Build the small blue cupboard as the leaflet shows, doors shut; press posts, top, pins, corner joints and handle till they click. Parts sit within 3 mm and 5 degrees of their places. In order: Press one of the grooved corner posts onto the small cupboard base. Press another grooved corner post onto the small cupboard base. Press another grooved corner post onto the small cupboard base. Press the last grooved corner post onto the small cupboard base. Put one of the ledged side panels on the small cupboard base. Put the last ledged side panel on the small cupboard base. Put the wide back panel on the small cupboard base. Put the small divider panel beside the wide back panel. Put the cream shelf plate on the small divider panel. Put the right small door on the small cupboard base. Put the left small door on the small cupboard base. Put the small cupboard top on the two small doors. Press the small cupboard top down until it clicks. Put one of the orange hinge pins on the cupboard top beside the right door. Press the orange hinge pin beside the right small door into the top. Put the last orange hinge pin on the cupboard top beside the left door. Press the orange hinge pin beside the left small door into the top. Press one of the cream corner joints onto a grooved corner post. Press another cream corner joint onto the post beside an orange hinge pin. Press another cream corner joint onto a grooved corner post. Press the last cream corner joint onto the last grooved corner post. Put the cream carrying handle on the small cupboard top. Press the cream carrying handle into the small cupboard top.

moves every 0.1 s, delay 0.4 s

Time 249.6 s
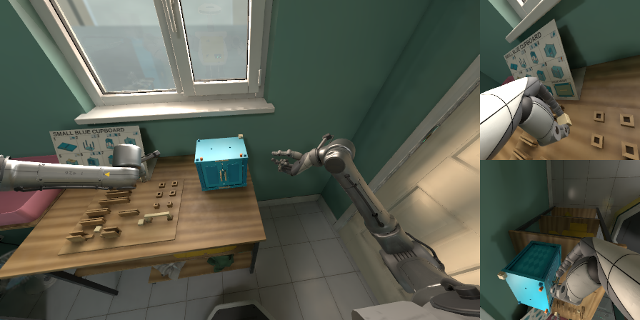C542 R536608374411504545503600498007t516533634i517568636m507547580r489543571e614621280 L392633369498600502574503432007t516466634i517434635m507452568r489454560e363542287 E493542

L549473507499507500500t501480494e525485523
L551475508499507500500t501481494e527487524
L552478508500507500500t501481493e529491524
L553479508500507499500t501481493e531492524
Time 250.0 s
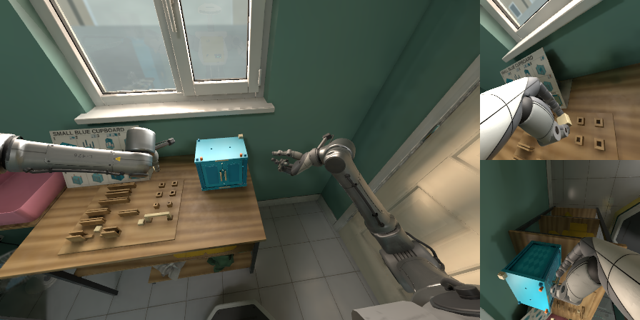C542 R536608374411504545503600498007t516533634i517568636m507547580r489543571e614621280 L411619372498600503566503425007t516466634i517434635m507452568r489454560e369536293 E493542

L553482508500507499500t501481493e532494523
L554484508500507500500t501481494e534495523
L555488507500508500500t501481494e538496523
L555490508500508500500t501481494
